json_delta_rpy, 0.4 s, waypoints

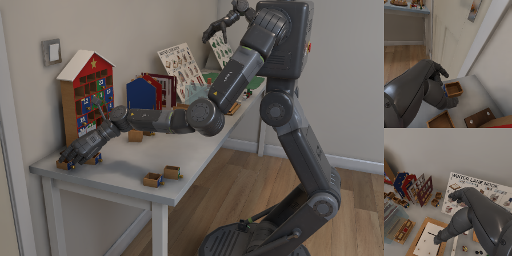R 382 -461 338, 0 50 -86, 100 0 0, 96, tips 15 -12 123, 21 106 124, 4 106 125, -13 107 122, -28 104 102. L 592 467 46, 72 -3 -69, -4 -100 0, 37, tips 15 -11 125, 15 -82 126, 6 -43 74, -10 -40 66, -22 -39 59. Base. Camera -179 1388 587, 32 -88 -35, -94 -35 3

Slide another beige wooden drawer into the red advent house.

{"right": {"position": {"x": 0.1, "y": 0.1, "z": 0.0}, "rotation": {"roll": 0.0, "pitch": 0.1, "yaw": 0.0}}, "left": {"position": {"x": 0.0, "y": -0.3, "z": -8.7}, "grip": 0.29, "thumb": {"thumb_x": 0.0, "thumb_y": -5.9, "thumb_z": 0.0}, "index": {"index_x": 0.0, "index_y": 7.8, "index_z": 0.0}, "middle": {"middle_x": 0.0, "middle_y": -0.4, "middle_z": -0.7}, "ring": {"ring_x": -0.1, "ring_y": 0.1, "ring_z": -0.1}, "little": {"little_x": 0.7, "little_y": 0.0, "little_z": -0.6}}, "base": {"forward": -0.2, "left": 0.2, "turn_left": 0.0}}
